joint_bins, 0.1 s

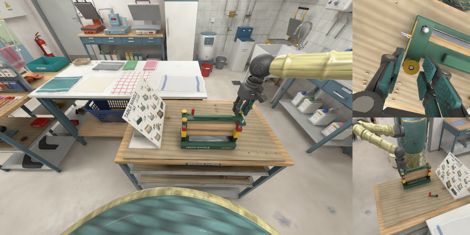R joints 131 47 50 115 -69 -72 42, 667 -228 247, 1 0 -100, -22 98 0, 34. Torso joints 664. Base. Camera 130 13 684, 69 12 -71, 17 -98 0

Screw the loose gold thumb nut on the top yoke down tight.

126 129 131 128 127 126 87 78 128 128 128 128
